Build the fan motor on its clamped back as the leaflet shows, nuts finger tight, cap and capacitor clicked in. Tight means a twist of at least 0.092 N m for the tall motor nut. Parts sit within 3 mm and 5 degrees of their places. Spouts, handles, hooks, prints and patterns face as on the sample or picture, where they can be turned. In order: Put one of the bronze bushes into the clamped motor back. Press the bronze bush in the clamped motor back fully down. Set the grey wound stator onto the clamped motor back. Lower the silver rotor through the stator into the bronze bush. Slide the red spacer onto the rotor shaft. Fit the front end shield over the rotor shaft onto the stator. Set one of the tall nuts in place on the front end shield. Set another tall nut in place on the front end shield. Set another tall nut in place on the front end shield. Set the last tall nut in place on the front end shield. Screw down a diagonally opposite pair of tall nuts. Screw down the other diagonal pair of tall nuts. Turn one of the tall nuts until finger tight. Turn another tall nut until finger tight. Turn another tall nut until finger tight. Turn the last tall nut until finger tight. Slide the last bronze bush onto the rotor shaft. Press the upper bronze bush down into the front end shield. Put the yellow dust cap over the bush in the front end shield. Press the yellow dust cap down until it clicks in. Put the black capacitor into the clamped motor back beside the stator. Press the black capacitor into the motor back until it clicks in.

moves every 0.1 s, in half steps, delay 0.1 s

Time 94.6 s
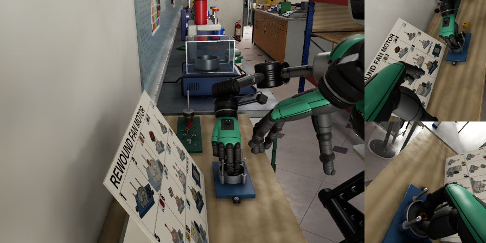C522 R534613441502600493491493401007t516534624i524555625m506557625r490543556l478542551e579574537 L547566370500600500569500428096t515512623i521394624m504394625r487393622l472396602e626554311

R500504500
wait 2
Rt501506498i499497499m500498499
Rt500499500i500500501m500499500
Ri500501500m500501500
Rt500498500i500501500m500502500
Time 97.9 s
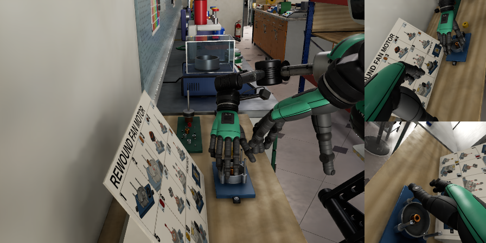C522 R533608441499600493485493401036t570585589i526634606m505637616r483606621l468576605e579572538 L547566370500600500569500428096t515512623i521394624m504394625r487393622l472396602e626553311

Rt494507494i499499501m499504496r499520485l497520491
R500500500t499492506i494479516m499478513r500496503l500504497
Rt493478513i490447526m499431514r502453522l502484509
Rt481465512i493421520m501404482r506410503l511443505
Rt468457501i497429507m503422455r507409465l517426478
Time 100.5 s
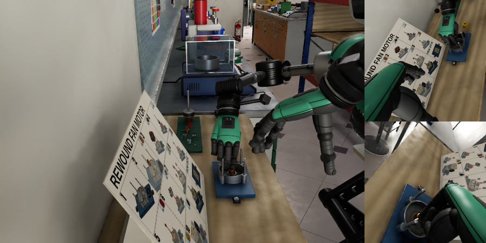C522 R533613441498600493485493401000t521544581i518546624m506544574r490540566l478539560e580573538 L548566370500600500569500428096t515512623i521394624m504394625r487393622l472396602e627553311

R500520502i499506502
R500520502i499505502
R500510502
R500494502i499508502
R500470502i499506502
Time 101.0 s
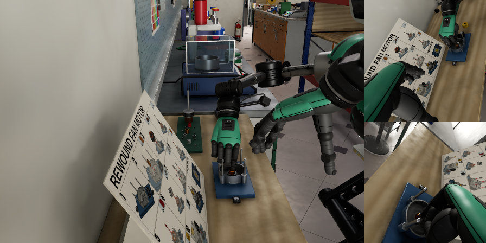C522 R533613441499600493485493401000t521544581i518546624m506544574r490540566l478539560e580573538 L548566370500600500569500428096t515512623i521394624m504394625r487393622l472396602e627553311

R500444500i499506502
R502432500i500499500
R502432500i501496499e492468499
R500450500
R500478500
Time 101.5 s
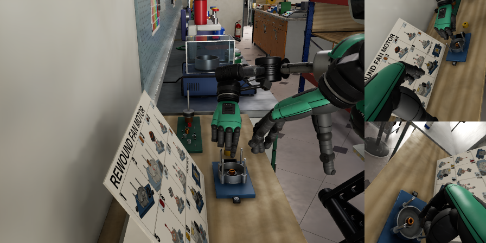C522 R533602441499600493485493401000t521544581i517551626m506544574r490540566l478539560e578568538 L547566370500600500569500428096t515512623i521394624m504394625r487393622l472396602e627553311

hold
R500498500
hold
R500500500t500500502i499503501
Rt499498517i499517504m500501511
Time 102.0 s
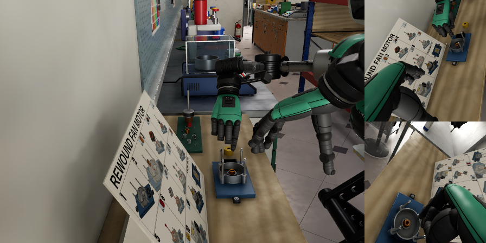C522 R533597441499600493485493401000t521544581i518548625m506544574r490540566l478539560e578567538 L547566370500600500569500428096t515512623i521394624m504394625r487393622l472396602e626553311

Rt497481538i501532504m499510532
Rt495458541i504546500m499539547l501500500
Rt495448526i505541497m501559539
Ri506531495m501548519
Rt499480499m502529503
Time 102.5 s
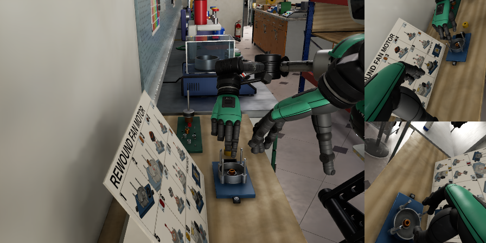C522 R533597441499600493485493401059t516509625i520590628m505576622r490540566l478539560e578567538 L547566370500600500569500428096t515512623i521394624m504394625r487393622l472396602e626553311

Rt500492498m501511499
hold
hold
R502484512500504502500t500505501i500495501m500495500
R503470526500508502500
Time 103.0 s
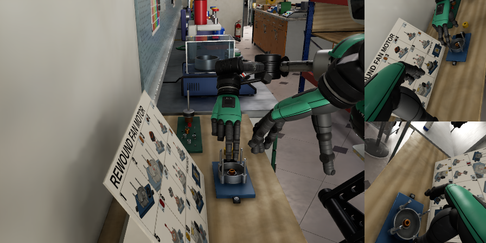C522 R533597441499600493485493401096t516488623i524606624m507606625r490540566l479539560e578567538 L547566370500600500569500428096t515512623i521394624m504394625r487393622l472396602e626553311

R507480554501518504500i500495501
R508500580503528506500
R510510597505532507500
R511512603505534507500
R511512605505536505500
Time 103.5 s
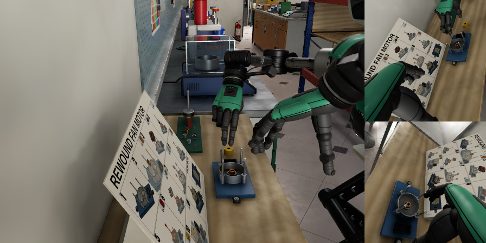C522 R534594458493600496467494406092t515493624i524600626m507601625r490540566l479539560e589565550 L547566370500600500569500428096t515512623i521394624m504394625r487393622l472396602e627554311

R511514605505536505500
R511512605507536507500
R511512603509536505500
R511512603509536505500
R509514604509536505500
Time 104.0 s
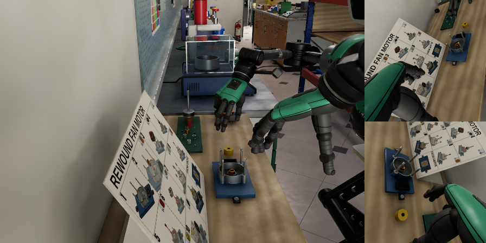C522 R537598486487599505438496422092t515493624i524600626m507601625r490540566l479539560e614561564 L547566370500600500569500428096t515512623i521394624m504394625r487393622l472396602e627553311

R509514604508534503500
R509512604508534503500
R509512606508536503500
R509514606508536503500e563484500
R509514604510536503500e552492497
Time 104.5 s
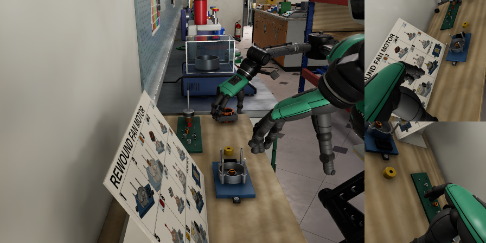C522 R540601515487598516416498446092t515493624i524600626m507601625r490540566l479539560e636554567 L547566370500600500569500428096t515512623i521394624m504394625r487393622l472396602e627553311

R509512604510536503500e548490496
R509512604510536501500
R508514598510534499500
R506516578508526499500
R505520552504518501500
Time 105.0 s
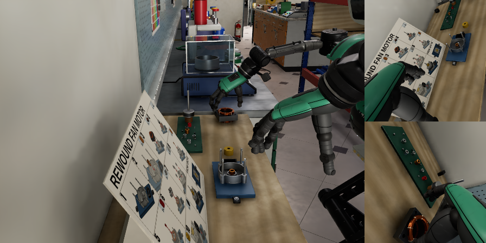C522 R543605543493596528403500477092t515493624i524600626m507601625r490540566l479539560e648551566 L547566370500600500569500428096t515512623i521394624m504394625r487393622l472396602e626554311

R503514526
R501504506502502500500
hold
hold
R500510498
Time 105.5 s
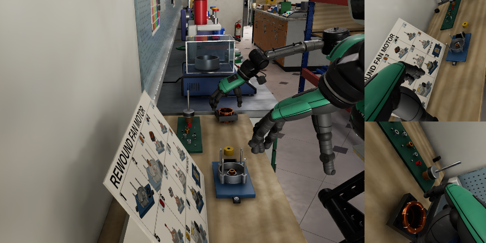C522 R543608550495595530401500485092t515493624i524600626m507601625r490540566l479539560e649551566 L547566370500600500569500428096t515512623i521394624m504394625r487393622l472396602e626554311

R499522494
R499526494
R499524496
R500524500
R502522500
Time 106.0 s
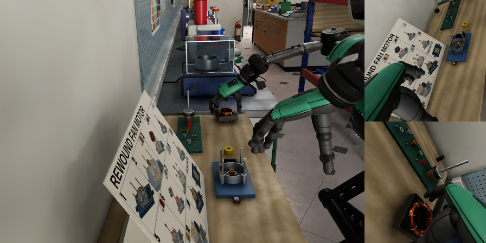C522 R543613549495595530401500485092t515493624i524600626m507601625r490540566l479539560e648551566 L547566370500600500569500428096t515512623i521394624m504394625r487393622l472396602e626554311

R502514500
R500504500
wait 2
Rt500504500i500498500m500497500
Rt500506500i500495500m500495500
Rt500506500m500495500
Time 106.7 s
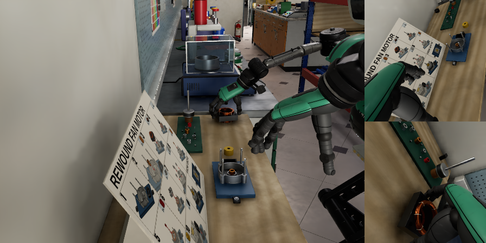C522 R543616549495595530401500485091t515494624i524600626m507600625r490540566l479539560e647551566 L547566370500600500569500428096t515512623i521394624m504394625r487393622l472396602e626554311

R500498500500502500500t499506500i500496500m500495500
Rt499506500i500496500m500495500
Rt500506500i500496500m500495500
R500500500t500506500i500496500m500495500
Rt500501500i500496500m500495500
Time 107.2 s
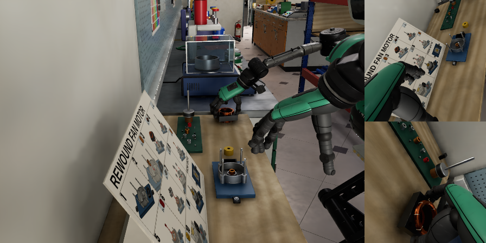C522 R543616549495595530401500485074t515503624i524592626m506592625r490540566l479539560e647551566 L547566370500600500569500428096t515512623i521394624m504394625r487393622l472396602e626554311

Ri500496500m500495500
Ri500496500m500500501
Rt500508500i500499500m500498500l500501499
Rt501520499i500494500m500493499r500500497l501501498
Rt502530497i499489500m500487498l501500497
Rt502532497i499486500m500485498r500500497l501500497
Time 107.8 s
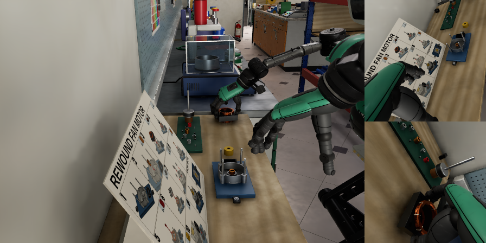C522 R543616549496595530401500485070t515504624i524589625m506589626r490540566l478539560e647551566 L547566370500600500569500428096t515512623i521394624m504394625r487393622l472396602e626554311

Rt501532496i499485500m500484498r500500497
Rr500500497l501500497
Ri499485499r500500497
Rr500500497l500500498
Rr500500497l500500498
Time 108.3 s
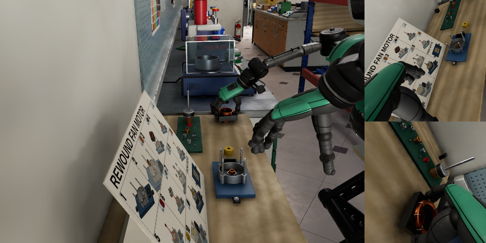C522 R543616549496595530401500485067t515506624i524588626m507588625r491540561l480539555e647551566 L547566370500600500569500428096t515512623i521394624m504394625r487393622l472396602e626554311

hold
R500498500t503532495m499484497r500501498l500501498
hold
R500496500
R500490500r499501499l500501499
R500482500
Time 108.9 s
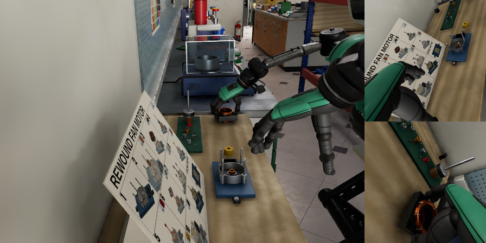C522 R543616549496595530401500485067t515507624i524588625m506589625r491541557l479540552e647551566 L547566370500600500569500428096t515512623i521394624m504394625r487393622l472396602e626554311

R500474500
R502474498t500531495r500501499l500501499
R502478498
hold
hold
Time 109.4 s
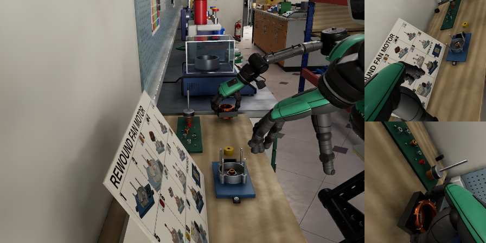C522 R543611549495595531401500485067t516507624i524588625m506588625r490542556l478542551e648551566 L547566370500600500569500428096t515512623i521394624m504394625r487393622l472396602e626554311

hold
R498490466
R493482432500502500500
R492476408500504500500
R491474396500504500500
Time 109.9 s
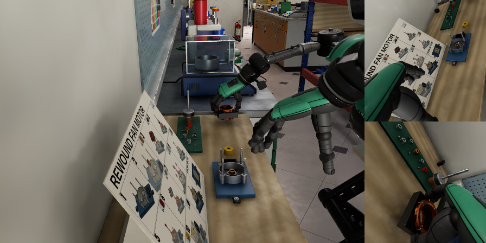C522 R542610540496595530401500486067t516507624i524588625m506588625r490542556l478542551e645552567 L547566370500600500569500428096t515512623i521394624m504394625r487393622l472396602e626554311

R490474390502504500500
R490474390502504500500
R490474392500504500500
R492474392500504500500e390526476
R492474390500504500500e382520463
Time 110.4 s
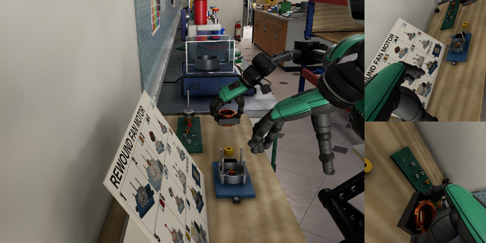C522 R540604512497595531400500490067t516507624i524588625m506588625r490542556l478542551e622560566 L547566370500600500569500428096t515512623i521394624m504394625r487393622l472396602e626554311

R490472390500506500500e381518453
R492474390e383518438
R492474390500504500500e388510426
R492474392502504500500t499531495i498484499m501484497r500501500e394506415
R492474392502504500500e406496409
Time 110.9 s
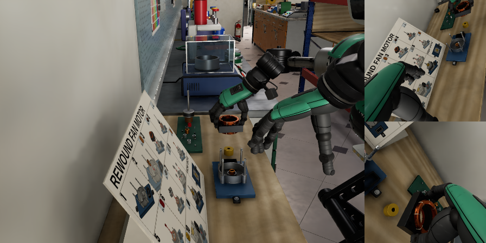C522 R537599486499595531400501495067t516507624i524588625m506588625r490542556l478542551e591564552 L547566370500600500569500428096t515512623i521394624m504394625r487393622l472396602e626553311

R492474390500504500500e418470408
R492474390498504502500e432444408
R492474392500504502500e444428404
R493474396500504500500e458420405
R495482410500504500500e473428413
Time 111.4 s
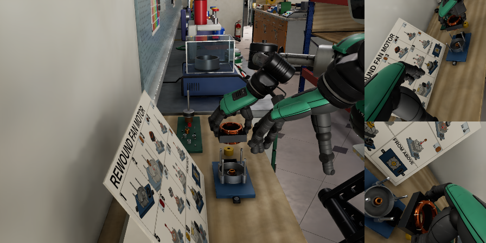C522 R534592454501595532400501499067t514507624i524588625m507588625r490543556l478542551e570555526 L547566370500600500569500428096t515512623i521394624m504394625r487393622l472396602e627553311

R495492428e485444429
R498514456t502531496e494464454
R499528478e495494478
R499518494e499500492
R502506500
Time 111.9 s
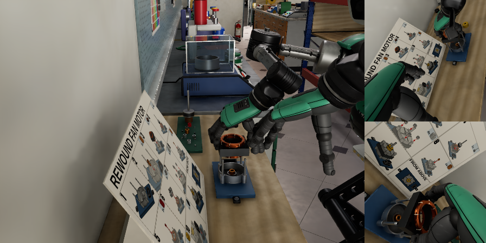C522 R533596440501595532400501501067t515506624i524588625m507588625r490543556l478542551e565543510 L547566370500600500569500428096t515512623i521394624m504394625r487393622l472396602e626553311

R500494500
hold
hold
R502496500498504500500
R504500499
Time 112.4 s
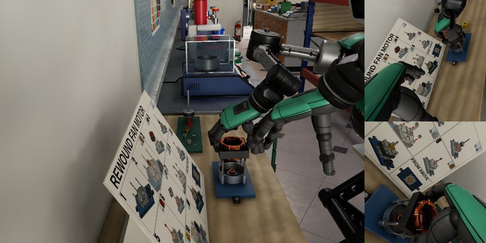C522 R533596440501595532400501501067t515506624i524588625m507588625r490543556l478542551e565543510 L547566370500600500569500428096t515512623i521394624m504394625r487393622l472396602e627553311

R504502498500504500500
R504502498
R502502500
R502504500
R500506500
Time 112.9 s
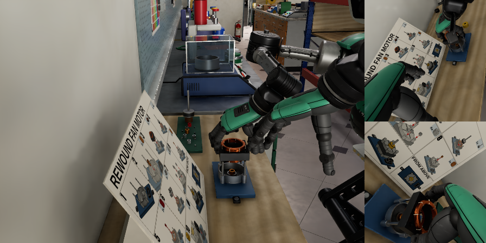C522 R534598440502595531400501504067t515506624i524588625m507588625r490543556l478542551e565544509 L547566370500600500569500428096t515512623i521394624m504394625r487393622l472396602e627553311

R502510500
R502522500
R502536500
R500538500
R500530500
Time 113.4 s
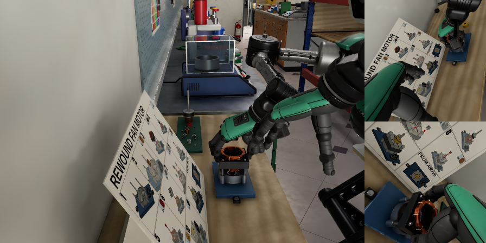C522 R534605440502595531400501504067t515506624i524588625m507588625r490543556l478542551e565547509 L547566370500600500569500428096t515512623i521394624m504394625r487393622l472396602e627553311

R500520500
R502512500
R502504498
hold
hold
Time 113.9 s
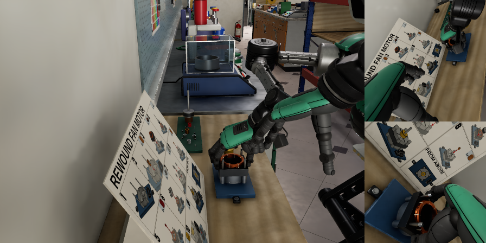C522 R534610440502595531400501504067t515506624i524588625m507588625r490543556l478542551e564550508 L547566370500600500569500428096t515512623i521394624m504394625r487393622l472396602e627553311

Rt503532496m499484498
R502502502t502524498i499489500m499488499
Rt501508500i500496500m500496500
Rt500499500i500501500m501500500
Rt500499500i500501500m501501500
Rt500498500i500502500m500502500
R500500500t500498500i500502500m500502500
Rt500494500i500505500m500505500r500499501l500499501
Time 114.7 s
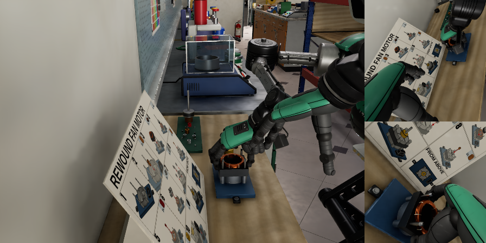C522 R534610440502595531400501504072t515504624i524590625m507591625r490543556l478542551e564550508 L547566370500600500569500428096t515512623i521394624m504394625r487393622l472396602e627553311

Rt500490500i499510500m500510500r500500503
Ri499508500r500499504l500499504
Rm499504500r500497504l501497505
Rt500499500r500498506l501498506
Ri500499500l501499504
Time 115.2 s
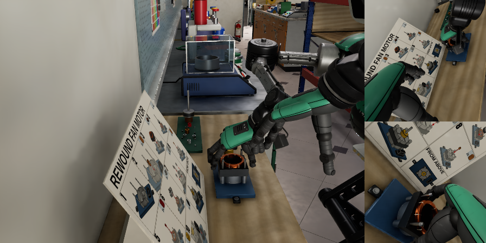C522 R534610440502595531400501504092t515493624i523600625m507600626r490541561l478539555e564550508 L547566370500600500569500428096t515512623i521394624m504394625r487393622l472396602e627553311

R500496500r500500504l500501503
R500488500l500500502
R500476500r500500502
R502470502e502480504
R502472502
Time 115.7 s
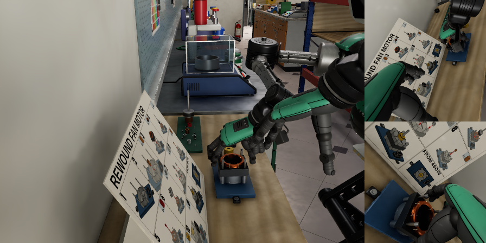C522 R534608440502595531400501504091t514493624i523599625m506600626r490540566l478539559e564549509 L547566370500600500569500428096t515512623i521394624m504394625r487393622l472396602e627553311

R500484500
hold
hold
R500480500
R502464500
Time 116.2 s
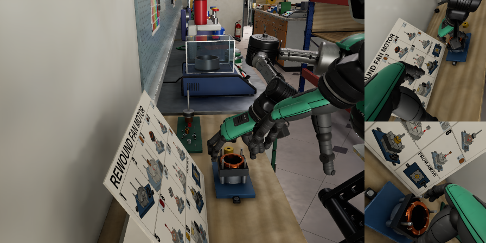C522 R534604440502595531400501504091t514493624i523599625m506600626r490540566l478539559e565547509 L547566370500600500569500428096t515512623i521394624m504394625r487393622l472396602e627553311

R502470500
hold
hold
hold
Ri500501500m500499500
Rt501499500i498502500m499483497
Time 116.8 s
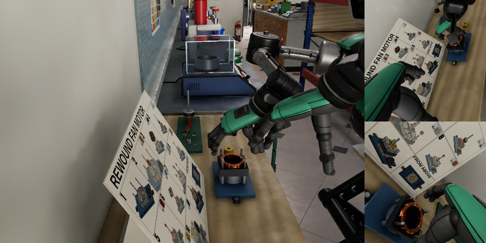C522 R534599440502595531400501504091t514493624i523599625m506600626r490540566l478539559e565545509 L547566370500600500569500428096t515512623i521394624m504394625r487393622l472396602e627553311

Rt501497499i495505499m498458483
Rt501495499i493505499m499449461
Rt500495499i494504499m501463455
Rm502484467
Rm501496485
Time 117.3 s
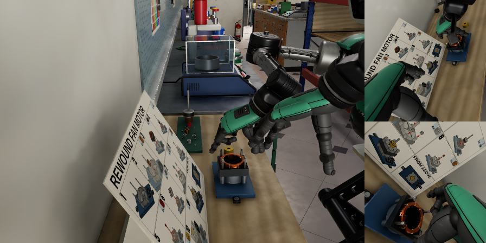C522 R534599440502595531400501504072t515488623i516606624m505545584r490540566l478539559e565545509 L547566370500600500569500428096t515512623i521394624m504394625r487393622l472396602e627553311

Rm500499494
hold
R496496515498500500500t500505501i500495501
R489492540496502501500t500511501i500489501
R484490563494502501500t500512501i500488501
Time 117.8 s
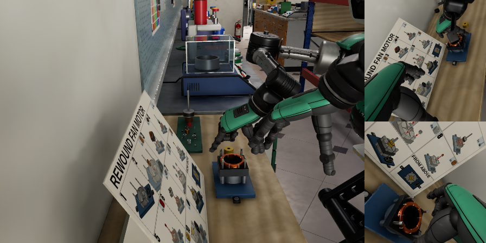C522 R533598442502595530400501504067t515490624i516601625m506544574r490540566l479539559e565545510 L547566370500600500569500428096t515512623i521394624m504394625r487393622l472396602e627553311

R479488575494500501500t500513500i500492499e528494581
R478486581492500501500t500513500i500491499
R480486581492500501500t499513500i499489500
R480486579494500499500t500514500i500487500
R478486579494500499500t500512500i500488500
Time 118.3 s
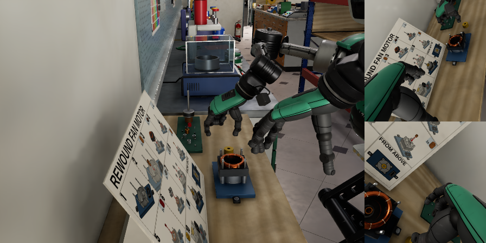C522 R528595462501597524400500504038t515510624i515583625m506544574r490540566l479539559e573545530 L547566370500600500569500428096t515512623i521394624m504394625r487393622l472396602e627553311

R478488581494500501500t500510500i500488500
R478488581494502501500t500508500i500488500e552500562
R480486581494502501500t500508500i500490500
R480484579494500501500t500508500i500494500
R480486579494500501500t500503500i499496500
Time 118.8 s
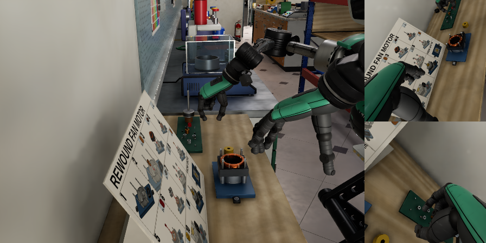C522 R522592484501598518400500505015t515525624i516566626m506543574r490540566l479539559e586546547 L547566370500600500569500428096t515512623i521394624m504394625r487393622l472396602e627554311

R478488579492500501500t500504500
R478488581492500501500t501507498i501491498m500500499r500500499
R478486581494502501500t500501500i500499500m500500501r499500500
R480486579494502501500t500500501i500501500m500500501
R480486579494500499500t499498501m500500501
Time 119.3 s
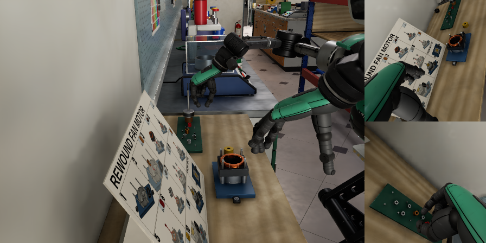C522 R516588505501599512400500505006t515531624i516561625m506543574r490540566l478539559e599550557 L547566370500600500569500428096t515512623i521394624m504394625r487393622l472396602e627553311

R480486579494500501500e532500516
R478486579492500501500r501500500e534498516
R480486581492500501500
R480488581494500501500
R480490579494502501500
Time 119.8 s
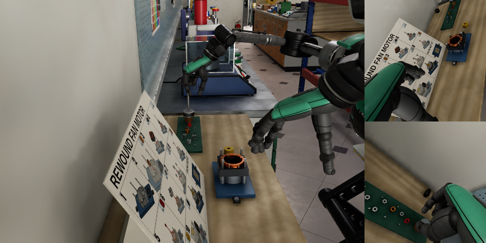C522 R511585524500600505400500505008t515530624i515563625m506544575r490540566l478539559e608551562 L547566370500600500569500428096t515512623i521394624m504394625r487393622l472396602e627553311

R480486577494502501500
R482492565494500501500
R488504546
R493508525
hold
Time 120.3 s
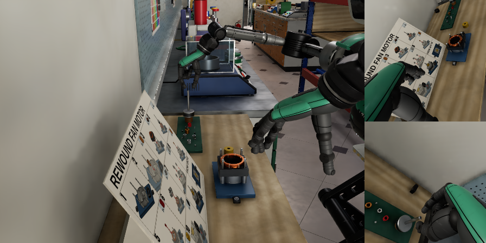C522 R506584543500600500400500505008t515530624i515563625m506544575r491540566l478539559e610552563 L547566370500600500569500428096t515512623i521394624m504394625r487393622l472396602e627553311

R500500500
hold
hold
R498510500
R496520501
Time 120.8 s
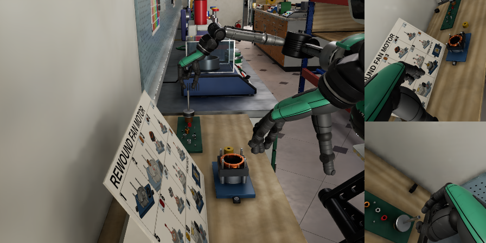C522 R506584543500600501400500506008t515530624i515563625m506544575r491540566l478539559e610552563 L547566370500600500569500428096t515512623i521394624m504394625r487393622l472396602e627553311

R498522498
R500520498
R500520500
R500520502
R500512502
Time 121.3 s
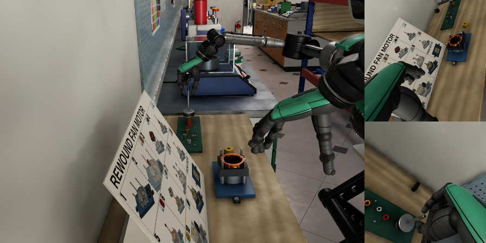C522 R505590543500600501400500505008t515530624i515563625m506544575r491540566l478539559e610553563 L547566370500600500569500428096t515512623i521394624m504394625r487393622l472396602e627553311

hold
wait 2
Rt500505500i500495500
R500500498
Rt500505500
Rt500505500i500495500
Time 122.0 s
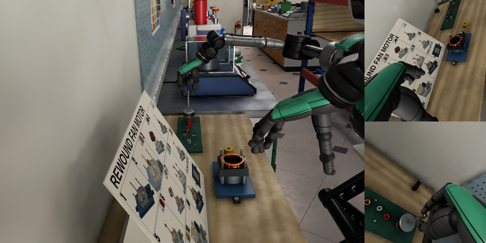C522 R505591543500600501400500506004t515533625i516560626m506543575r491540566l478539559e611553563 L547566370500600500569500428096t515512623i521394624m504394625r487393622l472396602e627553311

R500498500t500505500i500495500
Rt500505500i501495500
Rt500503499i500497499
Rt501507497i501493497m500500498r500500498l500501499
Rt501511495i502489495m500500497r500500497l501500497
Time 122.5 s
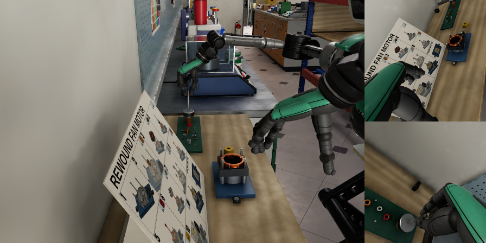C522 R505591543500600501400500506000t515537625i516556626m506543575r491540566l478539559e610553563 L547566370500600500569500428096t515512623i521394624m504394625r487393622l472396602e627553311

Rt501512496m500500497l501501497
Ri502489496m500500497r500500497
Rm500500497r499500497l501501498
Rm500500497l500500498
Rm500500497r500500497l500500498
